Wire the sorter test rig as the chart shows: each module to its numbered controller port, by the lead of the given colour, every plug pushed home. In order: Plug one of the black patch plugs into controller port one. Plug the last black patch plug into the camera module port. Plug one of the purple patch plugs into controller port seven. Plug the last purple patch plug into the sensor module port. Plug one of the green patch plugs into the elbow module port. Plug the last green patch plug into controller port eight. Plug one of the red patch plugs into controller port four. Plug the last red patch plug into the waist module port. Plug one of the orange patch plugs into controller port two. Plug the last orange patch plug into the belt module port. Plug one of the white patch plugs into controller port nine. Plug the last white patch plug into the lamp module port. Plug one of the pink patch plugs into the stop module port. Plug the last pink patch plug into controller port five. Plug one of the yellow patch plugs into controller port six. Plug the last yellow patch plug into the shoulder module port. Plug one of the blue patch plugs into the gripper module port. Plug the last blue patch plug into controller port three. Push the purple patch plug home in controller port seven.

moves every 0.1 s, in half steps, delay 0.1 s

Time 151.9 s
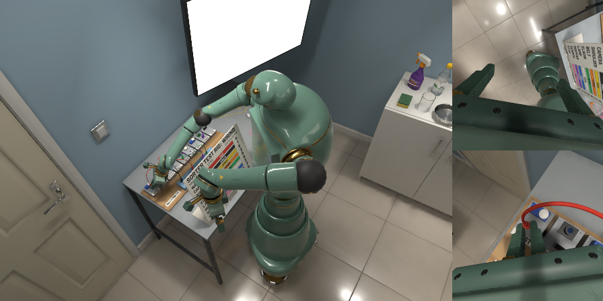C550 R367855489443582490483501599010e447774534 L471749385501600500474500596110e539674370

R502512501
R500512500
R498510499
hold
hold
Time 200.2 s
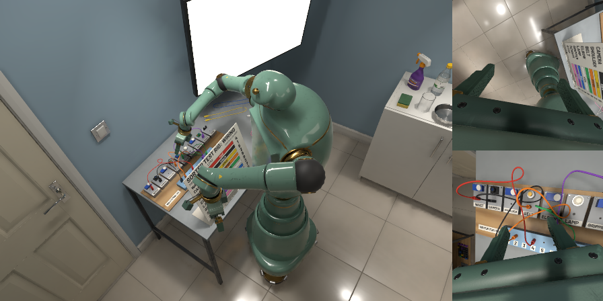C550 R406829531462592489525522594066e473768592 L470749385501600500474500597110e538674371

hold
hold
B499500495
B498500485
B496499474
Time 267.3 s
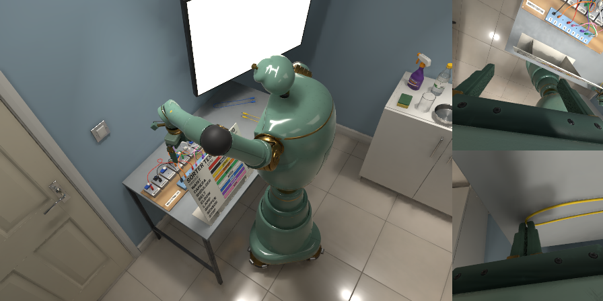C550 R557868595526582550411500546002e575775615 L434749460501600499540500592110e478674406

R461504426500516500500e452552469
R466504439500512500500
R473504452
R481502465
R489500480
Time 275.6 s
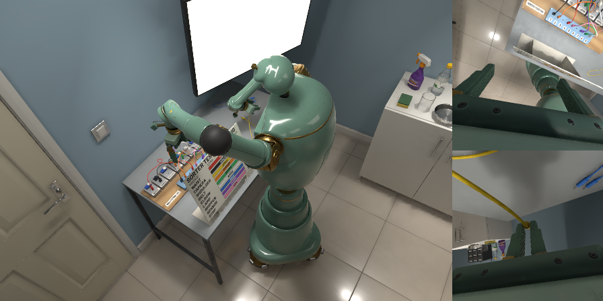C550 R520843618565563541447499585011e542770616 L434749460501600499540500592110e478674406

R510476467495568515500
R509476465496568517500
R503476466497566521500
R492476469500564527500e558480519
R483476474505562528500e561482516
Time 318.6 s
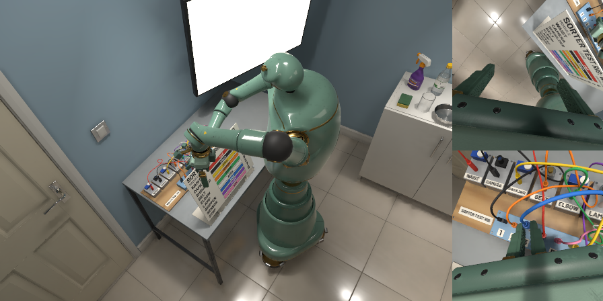C550 R416849512444582505508500600010e482779569 L460749431501600500503500600110e521675397

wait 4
R502500501
hold
hold
hold
R500504500
R500510500499500502500
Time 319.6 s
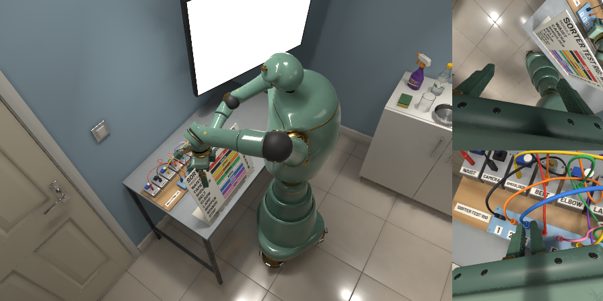C550 R416851512443582505508500600010e483780568 L460749431501600500503500600110e521675397

R500514500
R501514498
R501512498e498498493
R500512500
R500510500
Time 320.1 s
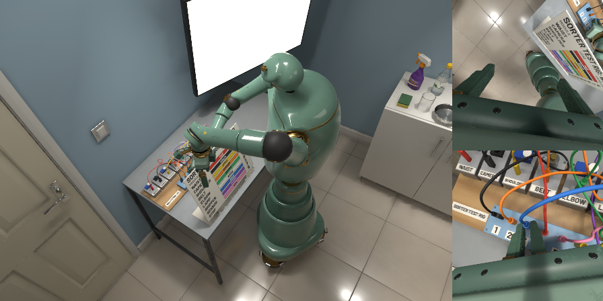C550 R416855512443582504508501600010e483781567 L460749431501600500503500600110e521675397

R503512500
R502512501
hold
hold
hold
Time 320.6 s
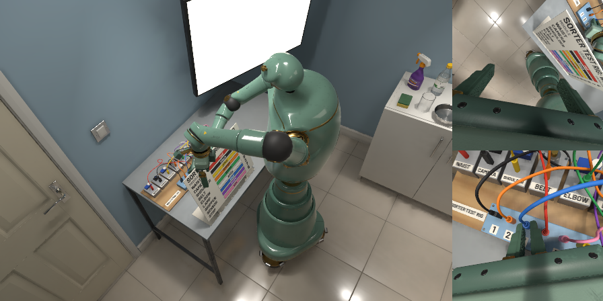C550 R417857512443582504508501600010e483782566 L460749431501600500503500600110e521675397

R499506502
R499512502
R499516502
R499520502
hold
hold
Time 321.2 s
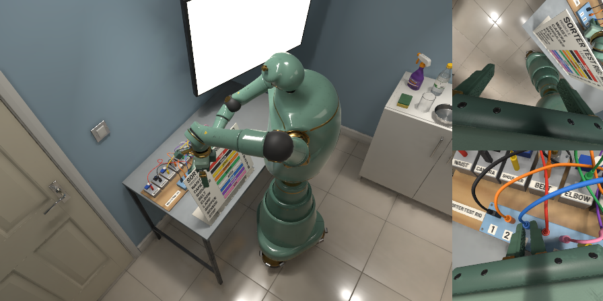C550 R417858512442582504508501600010e484783565 L460749431501600500503500600110e521675397

R500506500
R500500500500500497515
R500498500500500497509
hold
R500492503
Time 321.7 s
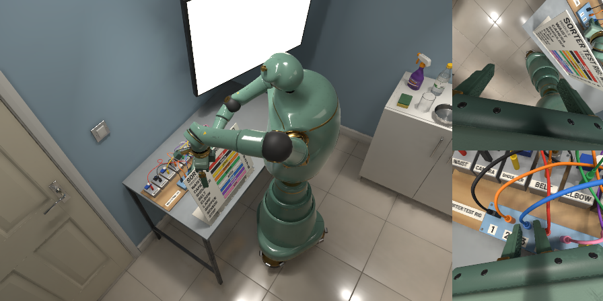C550 R416858512443582504508501600019e484783565 L460749431501600500503500600110e521675397

R502486501
R500480500
R500474500
R499460502
R499444502500500500506e486476522
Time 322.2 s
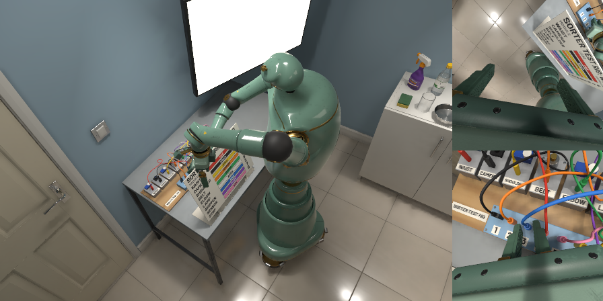C550 R416854512443582504508501600019e483781567 L460749431501600500503500600110e521675397

R489420509500502500500e481464528
R480402517500506497500e479456530
R481396531498518493500e479454524
R490404545498530487500e482456521
R522438567498540485500e494472534
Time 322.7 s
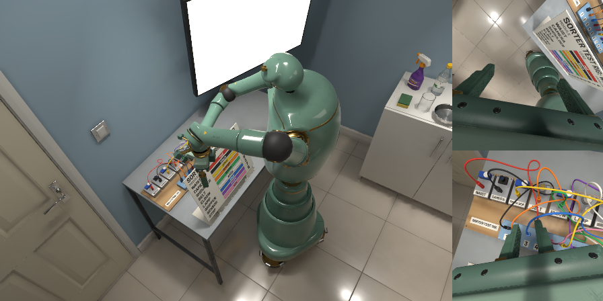C550 R413831517446584508517501599025e479772574 L460749431501600500503500600110e521675397

R555480583496546480500
R575516584494548482500
R580540572493544483500
R570558548495534488500
R554562523498522490500
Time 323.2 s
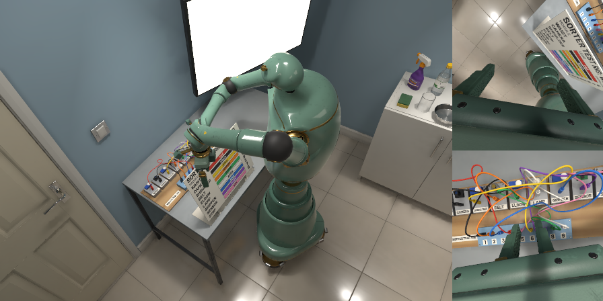C550 R428831536465592520553501585025e482771587 L460749431501600500503500600110e521675397

R540558506
R525544498500504497500
R513524498
R506508500
hold
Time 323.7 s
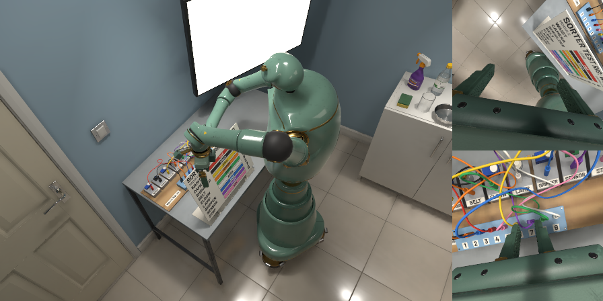C550 R436842538470593522559500581025e486777589 L460749431501600500503500600110e521675397

hold
R508510494
R515520489
R519528487
R518532489499500502500
R512538492
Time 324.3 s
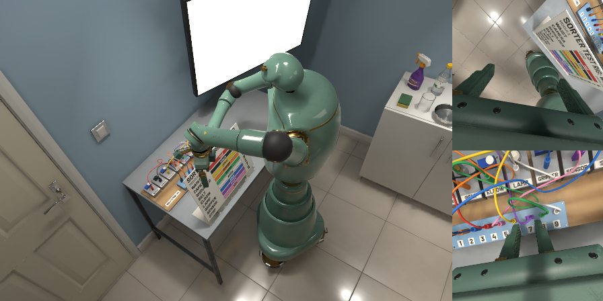C550 R438845536470593522559500581025e487779587 L460749431501600500503500600110e521675397

R507540498
R500536500e502508491
R496532505
R493526505
R496520505
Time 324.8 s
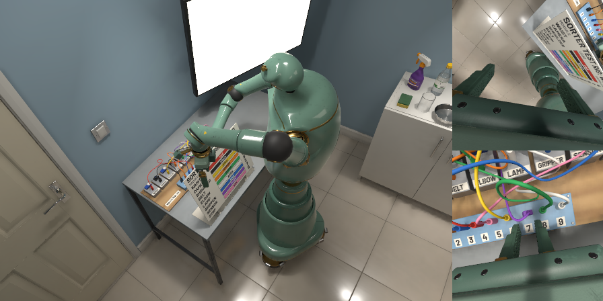C550 R439856535470593522559501580025e489783585 L460749431501600500503500600110e521675397

R497510503
hold
hold
hold
R496500505
R491498508
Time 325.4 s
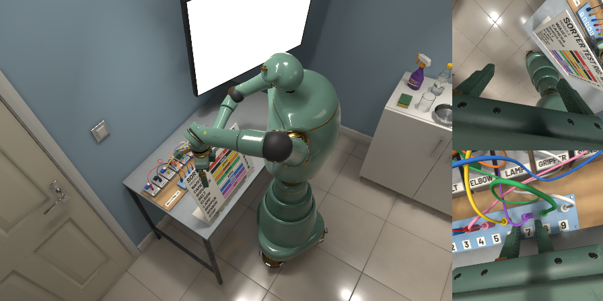C550 R439859536470593521559501581025e489784584 L460749431501600500503500600110e521675397

R489498509
R491498508
hold
R497500500
R498500499
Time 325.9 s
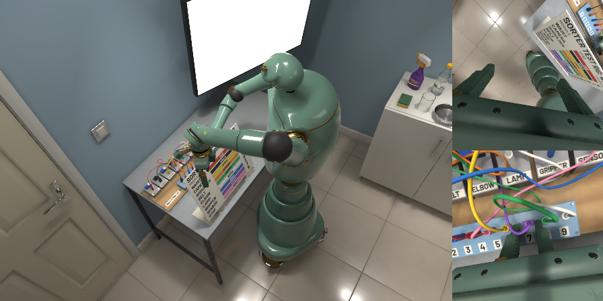C550 R436858538469593521559501581026e489783585 L460749431501600500503500600110e521675397

hold
hold
R500500497500500500474
hold
hold
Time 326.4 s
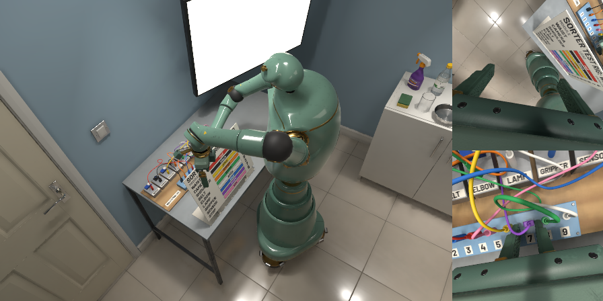C550 R436859537470593522559501581026e489783584 L460749431501600500503500600110e521675397

hold
hold
hold
R500504500
R500508500
R500514500
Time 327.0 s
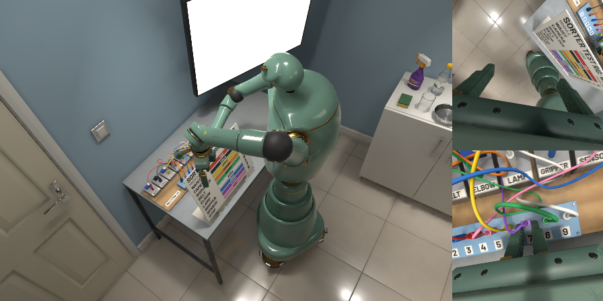C550 R436859537469593522559501581015e489783584 L460749431501600500503500600110e521675397

R500516500
R502514501
hold
hold
R502514501502500501500
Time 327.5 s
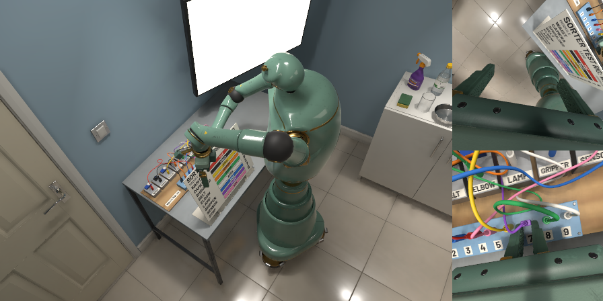C550 R436859537468592522559501581015e489784583 L460749431501600500503500600110e521675397

R502514501505500507500
R502514501505500507500
R500514500505498507500
hold
hold
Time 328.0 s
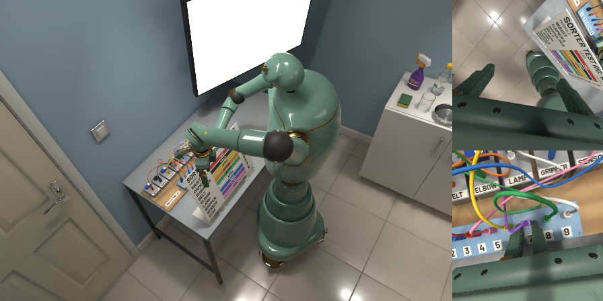C550 R436859537462588527559501581015e489785582 L460749431501600500503500600110e521675397

hold
R502506501
R502500501498500499515
R502500501498500499508
hold
R504498498
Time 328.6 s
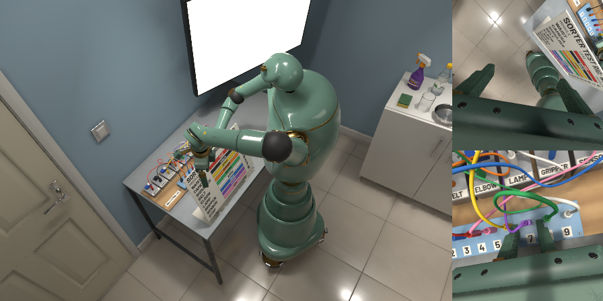C550 R436859537462589526559501581030e489785583 L460749431501600500503500600110e521675397

R507498495
R512496492
R515490489
R515476489495500493500
R512462492491500486500e490478515
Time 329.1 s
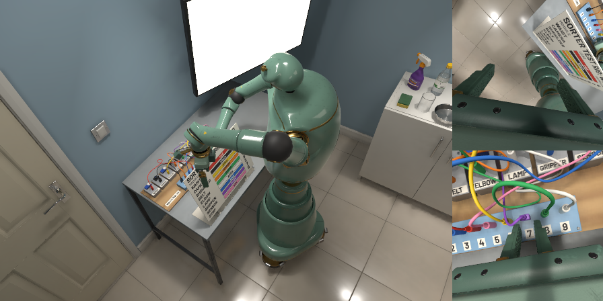C550 R438858535463589526559501581023e490785583 L460749431501600500503500600110e521675397

R505446497489500485500e486468522
R500434500489500485500e485466524
R495436503
R492446506498500496500
R495468506
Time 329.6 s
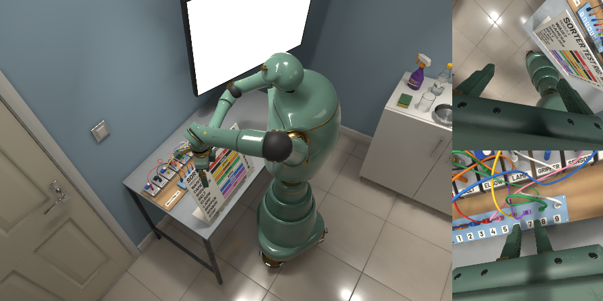C550 R439844535473594518559501581023e487778588 L460749431501600500503500600110e521675397

R499488502
hold
hold
R508480512
R519460527500498500540
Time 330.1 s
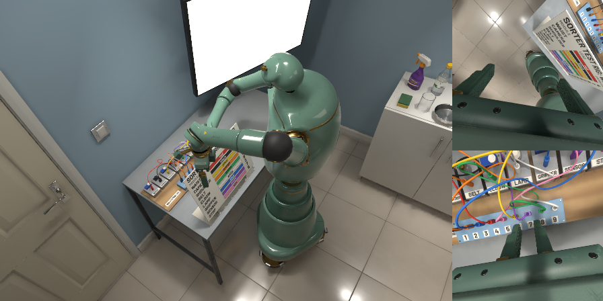C550 R439840535473595519559501581023e486777589 L460749431501600500503500600110e521675397

R536444544500488500540
R554440560500476500540
R569450570501466498540
R579466571503458500536
R586482572503454500500
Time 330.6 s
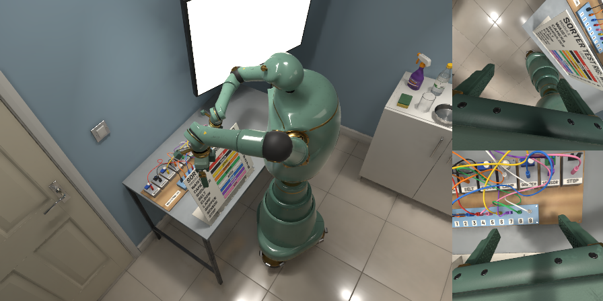C550 R451826550469594513542501591110e494769607 L460749431501600500503500600110e521675397

R588490569501454498500
R581494562500462500500
R568496553500470500500
R552496540501478498500
R540496530501486498500
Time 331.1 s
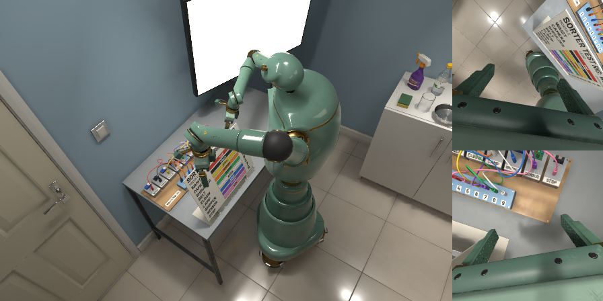C550 R471824566466594502508501600110e518760629 L460749431501600500503500600110e521675397

R522498517
R508500507500498500500
hold
hold
hold
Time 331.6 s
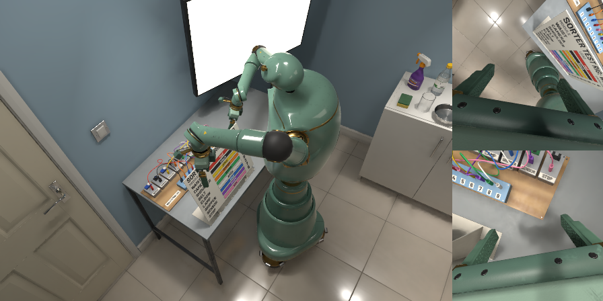C550 R475824569466594501503500600110e525756633 L460749431501600500503500600110e521675397

hold
hold
hold
hold
hold
